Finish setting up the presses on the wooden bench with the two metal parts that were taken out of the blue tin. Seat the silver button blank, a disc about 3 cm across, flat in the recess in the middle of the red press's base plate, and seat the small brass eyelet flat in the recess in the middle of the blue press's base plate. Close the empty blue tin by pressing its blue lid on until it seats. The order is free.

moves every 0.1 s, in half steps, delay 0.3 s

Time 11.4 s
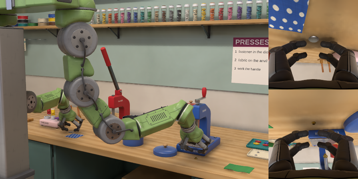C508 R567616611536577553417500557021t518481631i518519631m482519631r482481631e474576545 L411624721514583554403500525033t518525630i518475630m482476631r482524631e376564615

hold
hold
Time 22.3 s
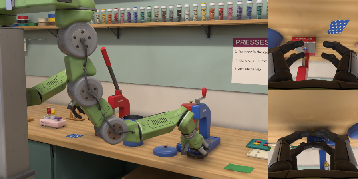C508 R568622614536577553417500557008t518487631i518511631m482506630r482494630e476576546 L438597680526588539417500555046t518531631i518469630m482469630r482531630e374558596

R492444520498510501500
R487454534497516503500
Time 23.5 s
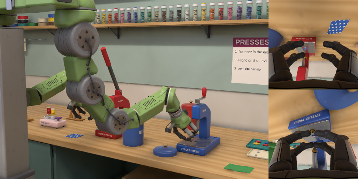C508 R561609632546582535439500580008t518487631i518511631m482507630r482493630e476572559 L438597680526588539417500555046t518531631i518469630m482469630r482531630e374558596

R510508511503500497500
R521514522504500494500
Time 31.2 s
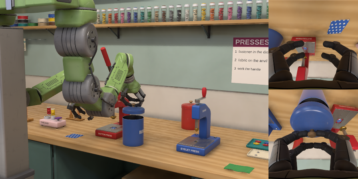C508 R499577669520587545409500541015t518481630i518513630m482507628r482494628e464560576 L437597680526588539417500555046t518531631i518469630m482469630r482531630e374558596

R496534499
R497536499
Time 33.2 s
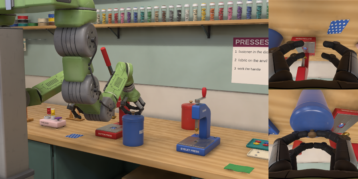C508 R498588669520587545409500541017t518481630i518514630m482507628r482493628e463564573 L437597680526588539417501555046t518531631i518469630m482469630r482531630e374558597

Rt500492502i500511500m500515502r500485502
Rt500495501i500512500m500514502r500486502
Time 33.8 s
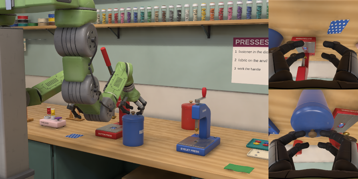C508 R498588669520587546409500541037t518474630i518526630m482522630r482478630e463564573 L437597680526588539417500555046t518531631i518469630m482469630r482531630e374558596

Rt501493500i500505500m500507501r500493501
R499498498t501488506i500510505m500512506r500488506
R499494498t501486507i500512506
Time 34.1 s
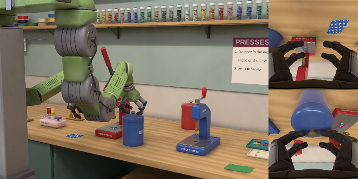C508 R498587669520587546409500541036t518473631i518526631m482524630r482476630e463564573 L437597680526588539417500555046t518531631i518469630m482469630r482531630e374558596

R499490496t500489507
R499478490t500491504i500503501
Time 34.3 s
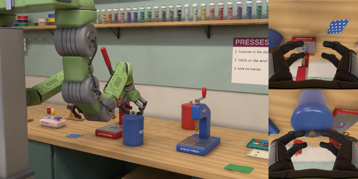C508 R498587669520587546409500541041t519471631i518527631m482527631r482473631e463564573 L437597680526588539417500555046t518531631i518469630m482469630r482531630e374558596

R496460482
R491458457t500502499i500499500e496502484
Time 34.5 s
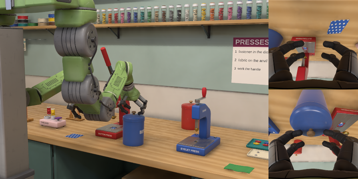C508 R498586669520586546409500541058t519463636i518536636m482535636r482465636e463564574 L437596680526588539417501555046t518531631i518469630m482469630r482531630e374558596

R487472428498500501500t499506498e493514462
R485484405496500501500e489522445
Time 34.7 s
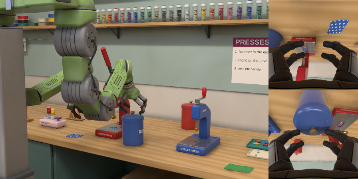C508 R498582667520586546409500541063t519458638i518537636m482536636r482464636e463563573 L437597680526588539417501555046t518531631i518469630m482469630r482531630e374558596

R484490395
R483496393496500501500
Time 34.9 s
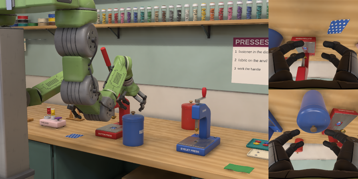C508 R496579661520587546409500541060t519461637i518536636m482536636r482464636e462565569 L438597680526588539417501555046t518531631i518469630m482469630r482531630e374558596

R484498397
R486498414496500501500
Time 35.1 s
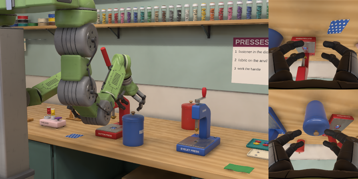C508 R495578653520587545409500541057t518463636i518536636m482536636r482464636e461566566 L437597680526588539417501555046t518531631i518469630m482469630r482531630e374558596

R488500432
R494500460496500501500
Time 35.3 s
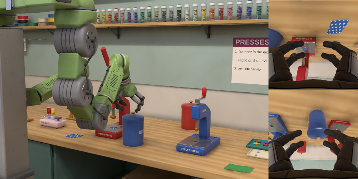C508 R493578639520587545409500541057t518463636i518536636m482536636r482464636e457569553 L437596680526588539417501555046t518531631i518469630m482469630r482531630e374558596

hold
hold
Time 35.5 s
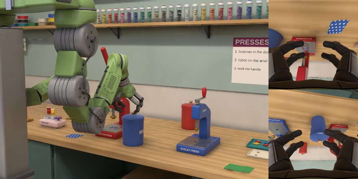C508 R492577631519588544409500541057t518463636i518536636m482536636r482464636e455569547 L437596680526588539417500555046t518531631i518469630m482469630r482531630e374558597

hold
hold
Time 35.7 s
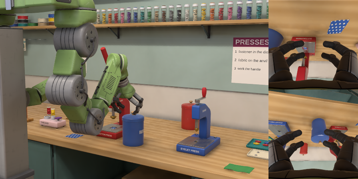C508 R492577629519588543409500541057t518463636i518536636m482536636r482464636e455569546 L437597680526588539417500555046t518531631i518469630m482469630r482531630e374558597

hold
hold
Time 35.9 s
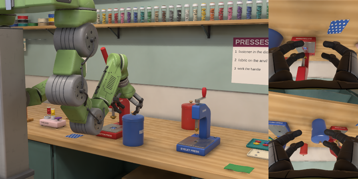C508 R492578630519588543409500541057t518463636i518536636m482536636r482464636e455569547 L437597680526588539417500555046t518531631i518469630m482469630r482531630e374558597

R498500494
hold
hold
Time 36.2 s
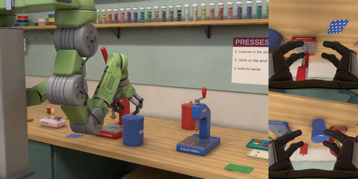C508 R492578630519588543409500541057t518463636i518536636m482536636r482464636e455569547 L437597680526588539417500555046t518531631i518469630m482469630r482531630e374558597

hold
hold
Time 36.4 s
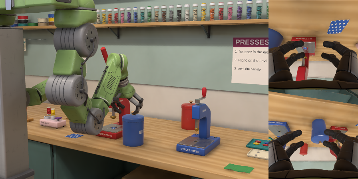C508 R491578629519588543409500540057t518463636i518536636m482536636r482464636e455569546 L437597680526588539417500555046t518531631i518469630m482469630r482531630e374558597

hold
hold
hold
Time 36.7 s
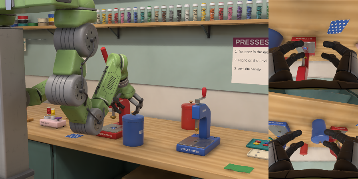C508 R492578629519588543409500541057t518463636i518536636m482536636r482464636e455569546 L437597680526588539417500555046t518531631i518469630m482469630r482531630e374558597

hold
hold
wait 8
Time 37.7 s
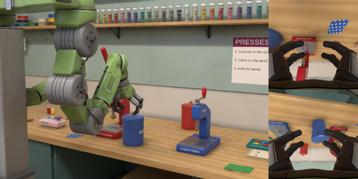C508 R492578629519588543409500540057t518463636i518536636m482536636r482464636e455569546 L437597680526588539417500555046t518531631i518469630m482469630r482531630e374558597

hold
hold
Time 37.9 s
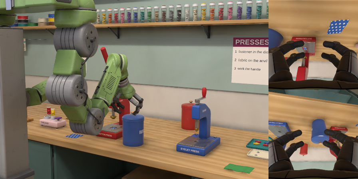C508 R492578629519588543409500540057t518463636i518536636m482536636r482464636e455569546 L437597680526588539417500555046t518531631i518469630m482469630r482531630e374558597

done
